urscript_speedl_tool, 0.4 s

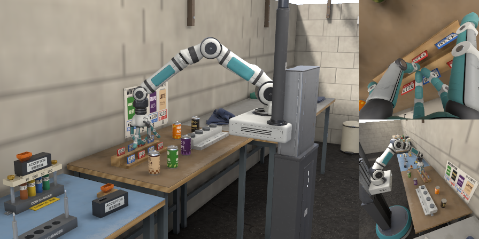R -192 560 2002, 0 100 0, -88 0 48, 6, tips 0 -10 143, 109 -36 132, 7 9 144, -7 9 144, -109 -36 132. Base. Camera 656, 0 21 98, 100 0 0

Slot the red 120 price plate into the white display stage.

speedl(in_tool([0.000, -0.002, 0.092, 0.00, 0.00, 0.00]), a=5)
rq_move(228)
set_thumb([0.000, -0.013, 0.008])
set_index([0.003, 0.000, -0.001])
set_middle([0.006, 0.009, 0.006])
set_ring([-0.006, 0.010, 0.006])
set_little([-0.003, 0.000, -0.001])
set_base([0.000, 0.000, 0.000])
